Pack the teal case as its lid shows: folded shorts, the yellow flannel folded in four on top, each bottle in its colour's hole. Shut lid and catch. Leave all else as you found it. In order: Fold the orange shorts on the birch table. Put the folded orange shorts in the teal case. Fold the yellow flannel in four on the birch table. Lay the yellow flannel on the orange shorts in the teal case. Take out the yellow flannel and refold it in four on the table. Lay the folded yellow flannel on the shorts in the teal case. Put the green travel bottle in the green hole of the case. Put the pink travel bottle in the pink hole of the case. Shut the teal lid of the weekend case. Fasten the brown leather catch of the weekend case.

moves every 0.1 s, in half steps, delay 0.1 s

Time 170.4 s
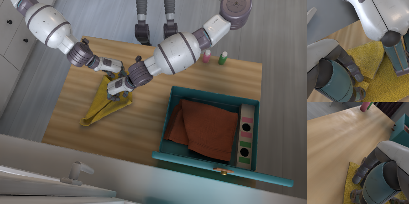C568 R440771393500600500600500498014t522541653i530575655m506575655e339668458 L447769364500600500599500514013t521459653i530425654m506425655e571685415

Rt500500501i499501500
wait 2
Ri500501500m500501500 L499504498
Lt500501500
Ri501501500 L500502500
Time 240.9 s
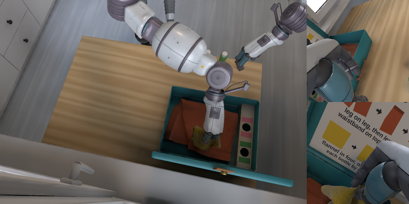C568 R546730304497599486480486403000t512548651i529564654m505572655e464664412 L591727385500600499588500548048t521476653i530408654m506408654e658664498

R503532501492500502500e493540499
R501538502489498501500e487546497
R505536513489498501500e483544497
R506528524490500503500e479542499 L500498500
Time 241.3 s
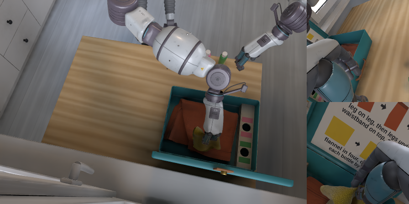C568 R546736304496598481480480404000t512548651i529565654m505572655e463671412 L591727385500600499588500548048t521476653i530408654m506408654e658664499

R509524536492500502500e477542498
R510518537
R510518537
R507522535498500501500
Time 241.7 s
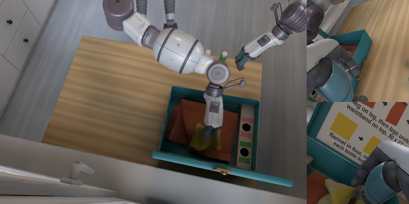C568 R548740311496597476481476405000t512548651i529565654m505573655e459678412 L591727385500600499588500548048t521476653i530408654m506408654e658664499

R508528534e490528503
R508528534e491540505
R510528533500500500500e494538505
R507528532498500501500e495526503
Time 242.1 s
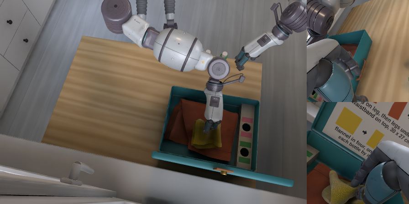C568 R550745318495597475481475405000t512548651i529565654m505573655e456683412 L591727385500600499588500548048t521476653i530408654m506408654e658664499

R507528532e496518502
R507530532e496514502
R508530529
R508530529
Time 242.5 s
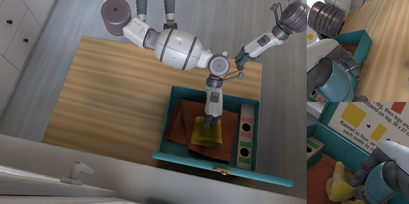C568 R551751325495597474481474405000t512548651i529565654m505573655e455688413 L591727385500600499588500548048t521476653i530408654m506408654e658664499

R508532529
R508532529e500534509
R508534529e499546512
R506532529e501544511
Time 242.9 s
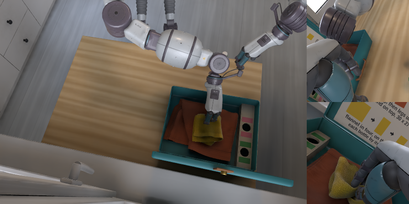C568 R553757330495597474481474405000t512548651i529565654m505573655e455692414 L591727385500600499588500548048t521476653i530408654m506408654e658664499

R505526522e499526507
R503518514
R502512508
hold
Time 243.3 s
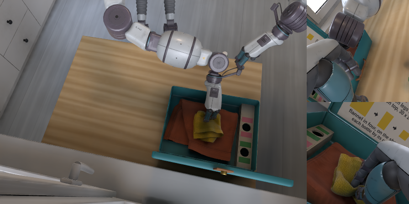C568 R554762335495597475480475405000t512548651i529565654m505573655e455699416 L591727385500600499588500548048t521476653i530408654m506408654e658664499

hold
Lm500498500
hold
L502500499
L507500505m500497500
L514498515
L526498525m500499500
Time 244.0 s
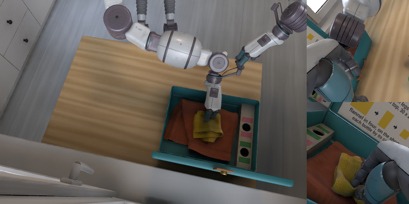C568 R554763335495597475480475405000t512548651i529565654m505573655e455699416 L592727385500600499588500548048t521476653i530408654m506407654e658664499

L533496533502500499500m500501500
L536496535
L535496534
L531498529
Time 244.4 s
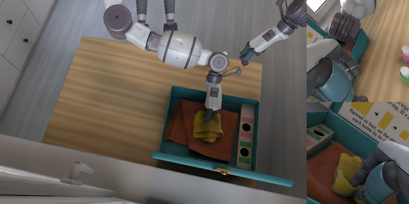C568 R554762335495597475481474405000t512548651i529565654m505573655e455699416 L598726391500600500588500548049t521476653i530408654m506407654e659664506

L522498520
L510500511
L504500503
hold
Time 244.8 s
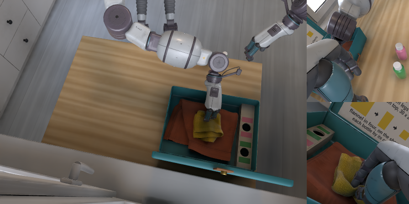C568 R554762335495597475481474405000t512548651i529565654m505573655e455699416 L602726396500600500588500548049t521476653i530408654m506407654e660664512

hold
hold
Rt512521493i500489495m501493496
Rt510498499i500508499m501506498
Rt509482502i500517500m501514499
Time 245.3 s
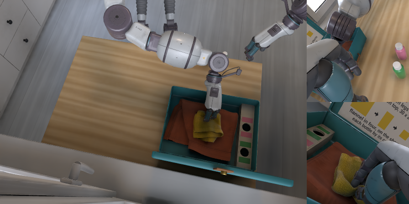C568 R554762335495597475481474405001t512548651i530565654m505573655e455699416 L602726396500600500588500548049t521476653i530408654m506407654e660664512

Rt510478502i499521500m500514499
Rt507478502i499521501m500513501
Rt502491500i500510500m500508500
Rt500499500i500502500m500502500
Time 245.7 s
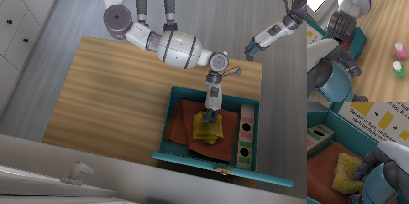C568 R554762335495597475481474405037t522529653i529586654m506588654e455699416 L602726396500600500588500548049t521476653i530408654m506407654e660664512

Rm500498500
Rt499502500
Rt499501500
hold
hold
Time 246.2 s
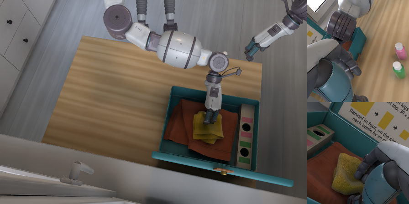C568 R554762335495597475481474405040t522528653i529588654m506588654e455699416 L602726396500600500588500548049t521476653i530408654m506407654e660664512

R500488500502500499500
R500472500506500499500
R499450498513500498500
R497438499517498498500e492464488
R492432497515492499500e479460486
